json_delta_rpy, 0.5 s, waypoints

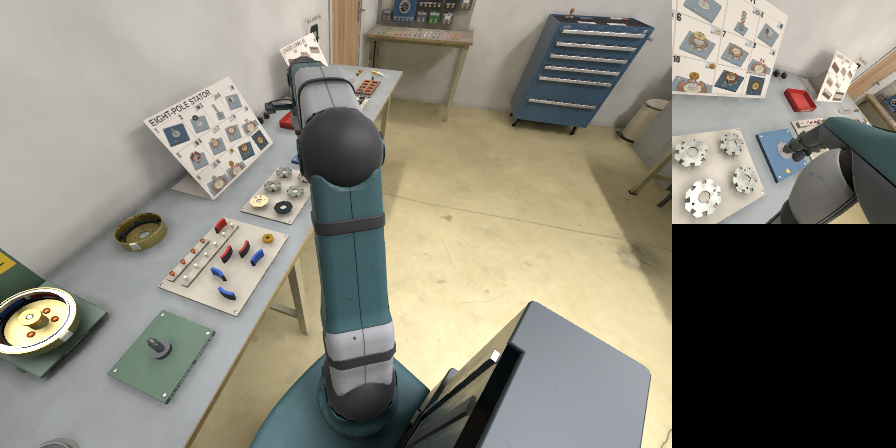R 583 -338 1022, 0 0 -100, 83 -56 0, 96, tips 15 -12 123, 21 106 124, 4 106 125. Base. Head -46 46. Camera -4 115 1421, 49 -50 -71, -72 -70 0

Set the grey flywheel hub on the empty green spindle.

{"arm": {"position": {"x": -0.5, "y": -2.1, "z": -0.3}, "rotation": {"roll": -0.1, "pitch": 0.0, "yaw": -0.1}}, "base": {"forward": 0.0, "left": 0.0, "turn_left": 4.6}}
